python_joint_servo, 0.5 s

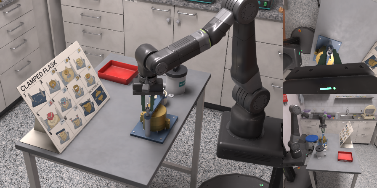R joints -42 23 82 0 75 -62, 444 259 147, 0 0 -100, 97 24 0, 20. Torso joints 368. Camera 140 1516 1063, 21 -81 -55, -97 -25 -1
arm.servo_j([-0.736, 0.405, 1.431, -0.005, 1.306, -1.080])
arm.gripper.move(0.020)
torso.move(0.368)

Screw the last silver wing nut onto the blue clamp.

arm.servo_j([-0.736, 0.408, 1.435, -0.006, 1.298, -1.079])
arm.gripper.move(0.000)
